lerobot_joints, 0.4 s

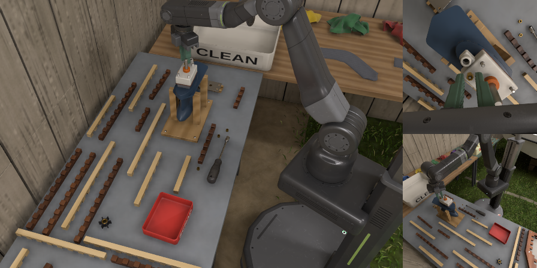R joints -9 43 60 0 77 115, 660 33 272, -1 0 -100, -96 27 0, 16. Torso joints 439. Base. Camera -104 866 1115, 43 -52 -74, -77 -64 0
{"j1.pos": -9.4, "j2.pos": 43.2, "j3.pos": 60.0, "j4.pos": -0.2, "j5.pos": 77.1, "j6.pos": 115.1, "grip.pos": 15, "t1.pos": 439.0, "forward.pos": 0.0, "left.pos": 0.0, "turn_left.pos": 0.0}

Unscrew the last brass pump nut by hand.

{"j1.pos": -9.3, "j2.pos": 43.5, "j3.pos": 60.9, "j4.pos": 0.2, "j5.pos": 75.6, "j6.pos": 137.7, "grip.pos": 0, "t1.pos": 439.0, "forward.pos": 0.0, "left.pos": 0.0, "turn_left.pos": 0.0}
